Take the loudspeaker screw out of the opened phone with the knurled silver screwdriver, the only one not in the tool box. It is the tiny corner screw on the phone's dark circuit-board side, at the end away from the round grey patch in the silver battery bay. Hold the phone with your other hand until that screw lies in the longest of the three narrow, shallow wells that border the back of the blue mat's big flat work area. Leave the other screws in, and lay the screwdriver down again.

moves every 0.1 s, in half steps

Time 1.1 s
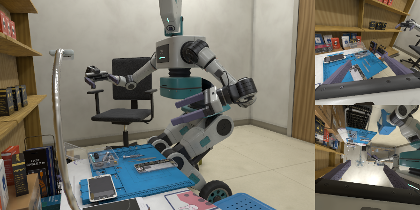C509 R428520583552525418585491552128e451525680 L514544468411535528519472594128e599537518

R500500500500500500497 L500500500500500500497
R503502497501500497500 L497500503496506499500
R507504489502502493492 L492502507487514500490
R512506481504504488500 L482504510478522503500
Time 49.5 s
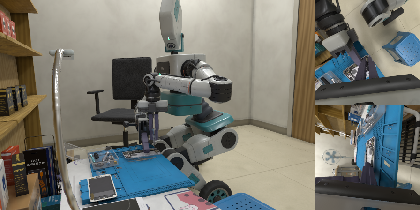C509 R485590496513534407495594534000e473569634 L494581507500600500600500494009e557523468

L500506500500434500500
L500506500500434500500
L500506500501436502500
L500506500501436502500
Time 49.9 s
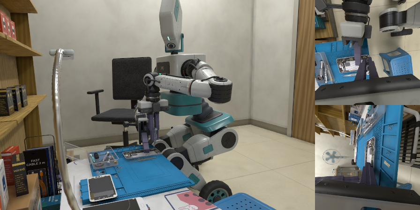C509 R485590496513534407495594534000e473569634 L494581507500600500591500541009e558524468

L500506500500440500500
L499506498500462500500
hold
L499506498500496500500
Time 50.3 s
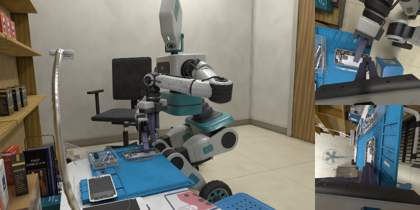C509 R485590496513534407495594534000e473569634 L494581507500600500576500565009e558524468

hold
hold
L500502500
L500500500
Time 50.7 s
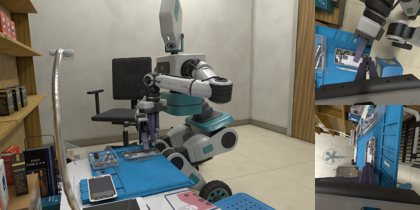C509 R485590496513534407495594534000e473569634 L494581507500600500575500566009e558524469

L499496498
L499494498500508500500
L500494500500544500500
L500496500500580500500
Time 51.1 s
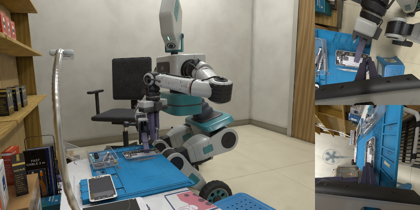C509 R485590496513534407495594534000e473569634 L494580507500600500584500555009e558524468

L500498500500598500500
L500500500500602500500
L500500500500604500500
L500500500500604500500
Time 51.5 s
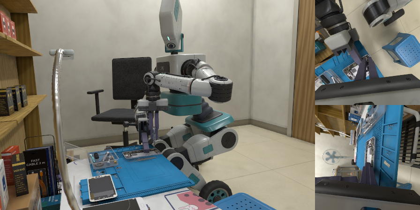C509 R485590496513534407495594534000e473569634 L494579507500600500598500482009e558523468

L500500500500602500500
L500500500500602500500
L498500501500602500500
L498500501500602500500
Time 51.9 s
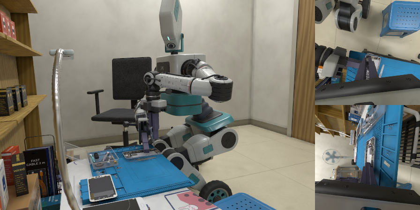C509 R485590496513534407495594534000e473569634 L494579507500600500558500418009e558522468

L500500500500604500500
L500502500500604500500
L500502500500602500500
L500500500500602500500
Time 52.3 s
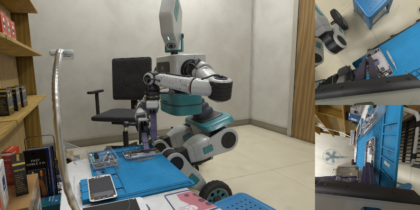C509 R485590496513534407495594534000e473569634 L494580507500600501484501401009e558522468

L502500499500604500500
L502500499500604500500
L500500500500602500500
L500500500501602502500
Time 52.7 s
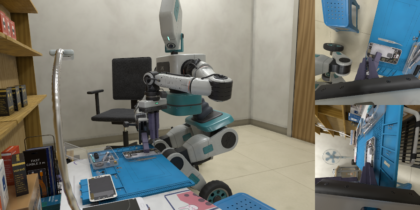C509 R485590496513534407495594534000e473569634 L494579507500600501419501441009e557522468

L500500500501602502500e502492499
L500500500500602500500
L500500500498604501500
L500500500501604502500
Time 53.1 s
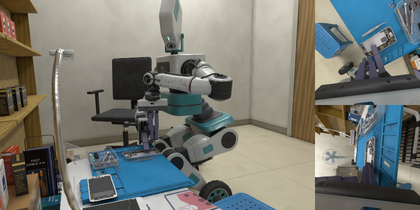C509 R485590496513534407495594534000e473569634 L494579507500600500401500515009e557521468

L500500500501602502500
L500500500500602500500
L500500500500604500500
L500500500500604500500
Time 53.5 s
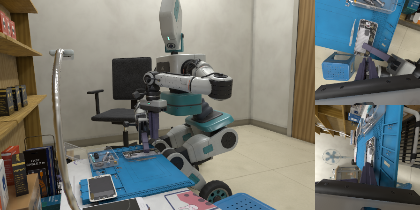C509 R485590496513534407495594534000e473569634 L494579507500600500440500580009e558521468

L499500498500602500500
L499500498500602500500
L500500500501602502500
L500500500501596502500
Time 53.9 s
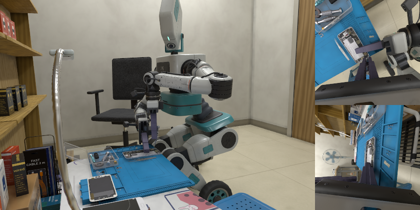C509 R485590496513534407495594534000e473569634 L494579507500600500513500599009e558520468

L500500500500560500500
hold
L500502500500504500500
hold
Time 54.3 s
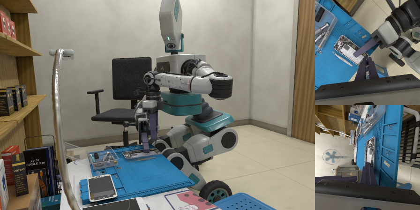C509 R485590496513534407495594534000e473569634 L494579507500600500539500592009e558520468

L502504499
hold
L500502500
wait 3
L500502500
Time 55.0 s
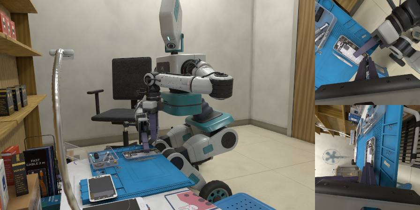C509 R485590496513534407495594534000e473569634 L494580507500600500539500592009e558520468

hold
L500504500
hold
L501504502
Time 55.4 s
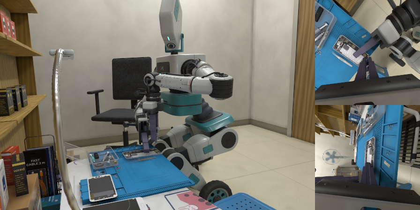C509 R485590496513534407495594534000e473569634 L494581507500600500539500592009e558520468

hold
L500506500
hold
hold
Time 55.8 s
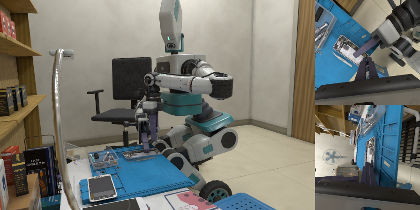C509 R485590496513534407495594534000e473569634 L494581507500600500539500592009e558520468

L501504502
L501502502
hold
hold
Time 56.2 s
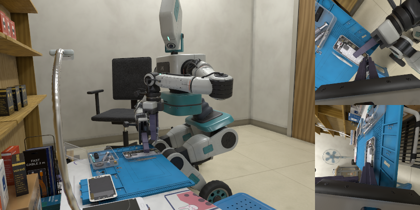C509 R485590496513534407495594534000e473569634 L494581507500600500539500592009e558520468

hold
L500502500
L500504500
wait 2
L500506500500472500500
L500506500500442500500
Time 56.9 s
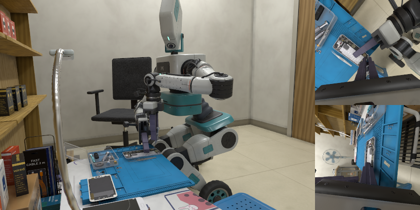C509 R485590496513534407495594534000e473569634 L494581507500600500532500595009e558520468

L500506500500432500500
L500506500502432499500
L500506500500432500500e498500501
L500506500500432500500
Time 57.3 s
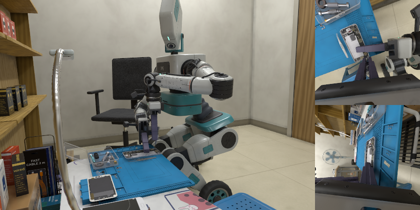C509 R485590496513534407495594534000e473569634 L494581507500600500481500598009e558520468

L500506500500432500500
L500506500500432500500
L498506501499432498500
L498506501502432499500
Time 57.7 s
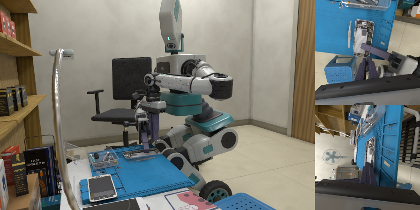C509 R485590496513534407495594534000e473569634 L494581508500600500436500577009e558521468

L500506500500432500500
L500506500500432500500
L500506500500432500500
L500506500500432500500
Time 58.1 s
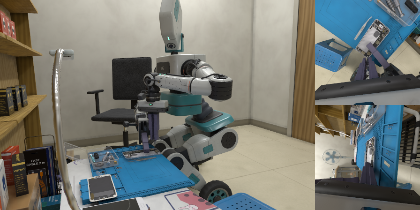C509 R485590496513534407495594534000e473569634 L494581508500600500407500536009e558521468

L500506500500432500500
L500506500502432499500
L500506500502432499500
L500506500500432500500
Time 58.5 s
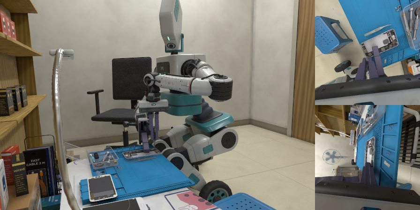C509 R485590496513534407495594534000e473569634 L494581508500600500401500487009e558522468

L500506500500432500500e500498500
L500506500500432500500
L500506500502432499500
L500506500502432499500
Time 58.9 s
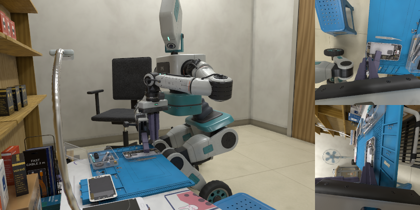C509 R485590496513534407495594534000e473569634 L494581508500600500420500440009e558522468

L500506500500432500500
L500506500500432500500
L500506500502432499500
L500506500502432499500
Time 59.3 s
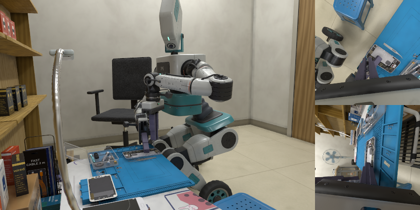C509 R485590496513534407495594534000e473569634 L494581507500600500459500409009e558522468

L500506500500432500500
L500506500500432500500
L500506500502432499500
L500506500502432499500
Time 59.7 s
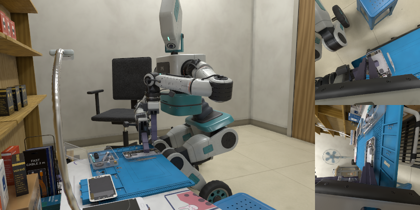C509 R485590496513534407495594534000e473569634 L494581507500600500508500400009e558522468

L500506500500432500500
L500506500499432498500
L500506500502432499500
L500506500502432499500
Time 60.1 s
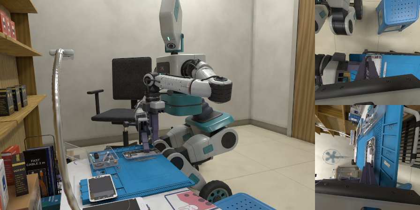C509 R485590496513534407495594534000e473569634 L494581507500600500556500417009e558523468

L500506500500432500500
L500506500500432500500
L500506500500432500500
L500506500500432500500
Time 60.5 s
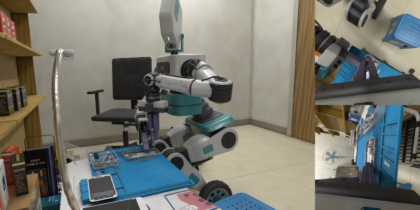C509 R485590496513534407495594534000e473569634 L494581507500600500589500455009e558524468

L500506500500432500500e502496499
L500506500502432499500
L500506500502432499500
L500506500500432500500
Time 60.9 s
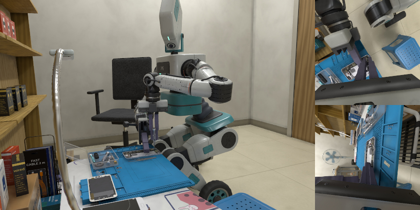C509 R485590496513534407495594534000e473569634 L494581507500600500600500503009e558524468

L501506502500432500500
L500506500500432500500
L500506500500432500500
L500506500500436500500
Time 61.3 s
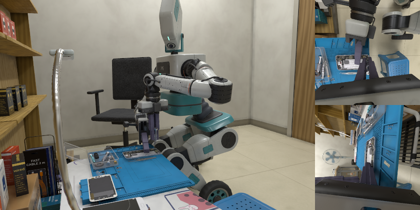C509 R485590496513534407495594534000e473569634 L494581507500600500586500552009e558524469

L500506500500460500500
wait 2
L500504500
L500502500
hold
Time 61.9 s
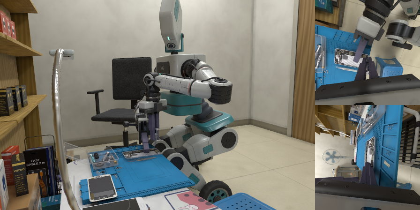C509 R485590496513534407495594534000e473569634 L494581507500600500575500566009e557525469

L500500500
hold
hold
L500498500
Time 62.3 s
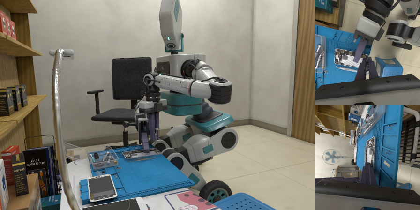C509 R485590496513534407495594534000e473569634 L494581507500600500575500566009e558525469

hold
L500498500
L500498500
L499496498
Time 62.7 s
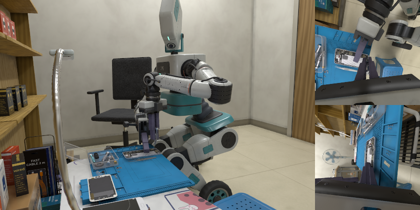C509 R485590496513534407495594534000e473569634 L494580508500600500575500566009e557525469

hold
L500498500
L500498500
hold
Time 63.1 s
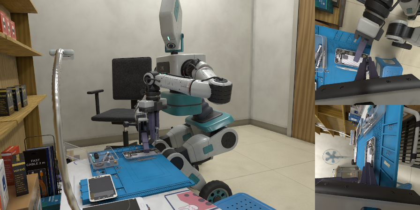C509 R485590496513534407495594534000e473569634 L494579507500600500575500566009e557524469

hold
hold
L500500500500542500500
L500500500501586502500
L500500500501602502500
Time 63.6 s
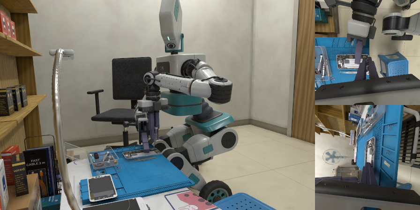C509 R485590496513534407495594534000e473569634 L494579507500600500592500539009e558524468

L500500500500602500500
L498500501500602500500
L498500501500602500500
L500500500500604500500
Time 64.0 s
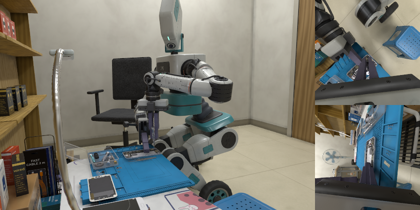C509 R485590496513534407495594534000e473569634 L494579507500600500593501464009e558523468

L500500500500604500500
L500502500500602500500
L500502500500602500500
L500500500500602500500
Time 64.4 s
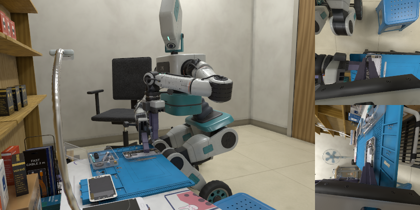C509 R485590496513534407495594534000e473569634 L494580508500600501541501409009e558523468

L500498500500604500500
L500500500498604501500
L500500500498602501500
L501500502500602500500
